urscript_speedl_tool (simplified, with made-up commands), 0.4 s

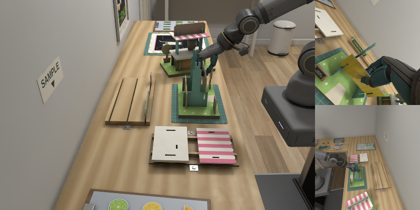R 159 443 881, -6 99 10, -100 -6 3, 0, tips 13 34 104, 17 46 105, 3 46 105. Base. Camera 1385, -1 55 84, 100 1 0

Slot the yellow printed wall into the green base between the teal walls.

speedl(in_tool([0.006, -0.001, 0.049, 0.00, 0.00, 0.00]), a=5)
rq_move(255)
set_thumb([0.000, 0.000, 0.000])
set_index([0.000, 0.000, 0.000])
set_middle([0.000, -0.003, -0.002])
set_base([0.000, 0.000, 0.000])
